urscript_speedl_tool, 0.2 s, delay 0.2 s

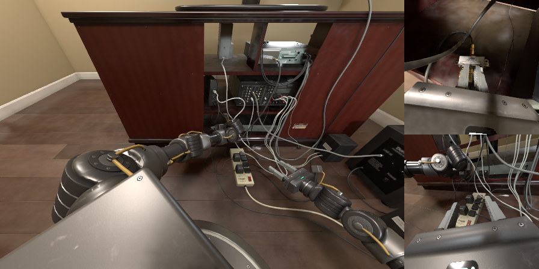R 344 520 368, -43 24 87, 90 0 44, 60. L 110 591 738, -38 60 70, 92 19 34, 13. Head 45 41. Camera 616, 0 66 75, 100 0 0

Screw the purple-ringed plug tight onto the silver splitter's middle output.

speedl(in_tool([0.000, 0.000, 0.000, 0.00, 0.00, 0.00]), a=5) # right
rq_move(117) # right
speedl(in_tool([-0.010, 0.000, 0.005, -0.09, 0.00, -0.13]), a=5) # left
rq_move(226) # left
set_head([0.00, 0.00])
